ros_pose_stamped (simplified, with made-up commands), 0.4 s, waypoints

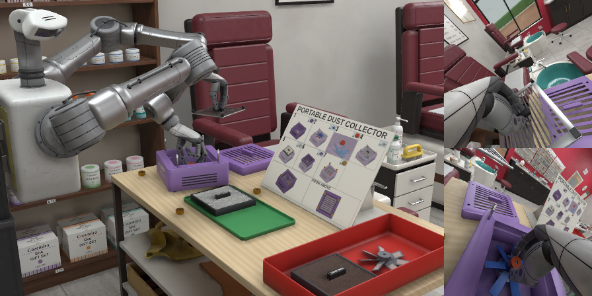R 573 78 61, 0 0 -100, 81 -59 0, 25, tips 15 29 134, 26 71 135, 7 71 135, -11 44 71. L 780 220 204, 0 0 -100, -94 -34 0, 7, tips 16 -37 134, 26 -60 135, 6 -59 134, -11 -47 60. Base. Camera -277 -1427 669, 52 80 -31, 84 -55 -1
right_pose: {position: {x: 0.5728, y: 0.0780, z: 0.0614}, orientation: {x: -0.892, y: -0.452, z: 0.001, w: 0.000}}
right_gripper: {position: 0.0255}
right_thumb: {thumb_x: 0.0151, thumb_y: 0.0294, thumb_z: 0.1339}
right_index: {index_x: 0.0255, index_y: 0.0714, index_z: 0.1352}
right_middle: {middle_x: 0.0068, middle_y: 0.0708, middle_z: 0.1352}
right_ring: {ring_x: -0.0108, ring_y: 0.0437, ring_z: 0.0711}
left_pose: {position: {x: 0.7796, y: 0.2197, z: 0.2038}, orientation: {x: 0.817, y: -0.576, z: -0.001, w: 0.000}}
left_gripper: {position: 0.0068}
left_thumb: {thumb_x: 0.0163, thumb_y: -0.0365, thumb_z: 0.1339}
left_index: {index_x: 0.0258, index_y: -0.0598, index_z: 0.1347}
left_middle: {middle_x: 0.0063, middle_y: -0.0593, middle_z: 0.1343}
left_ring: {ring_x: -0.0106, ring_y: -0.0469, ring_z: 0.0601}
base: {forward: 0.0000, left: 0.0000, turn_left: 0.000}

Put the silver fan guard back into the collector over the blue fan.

right_pose: {position: {x: 0.5723, y: 0.0772, z: 0.0629}, orientation: {x: -0.832, y: -0.554, z: -0.003, w: 0.001}}
right_gripper: {position: 0.0220}
right_thumb: {thumb_x: 0.0152, thumb_y: 0.0320, thumb_z: 0.1339}
right_index: {index_x: 0.0256, index_y: 0.0688, index_z: 0.1354}
right_middle: {middle_x: 0.0068, middle_y: 0.0688, middle_z: 0.1352}
right_ring: {ring_x: -0.0107, ring_y: 0.0435, ring_z: 0.0709}
left_pose: {position: {x: 0.7798, y: 0.2190, z: 0.2042}, orientation: {x: 0.817, y: -0.576, z: -0.001, w: 0.000}}
left_gripper: {position: 0.0000}
left_thumb: {thumb_x: 0.0103, thumb_y: -0.0567, thumb_z: 0.1270}
left_index: {index_x: 0.0232, index_y: -0.0503, index_z: 0.1313}
left_middle: {middle_x: 0.0060, middle_y: -0.0506, middle_z: 0.1301}
left_ring: {ring_x: -0.0106, ring_y: -0.0463, ring_z: 0.0602}
base: {forward: 0.0000, left: 0.0001, turn_left: 0.000}
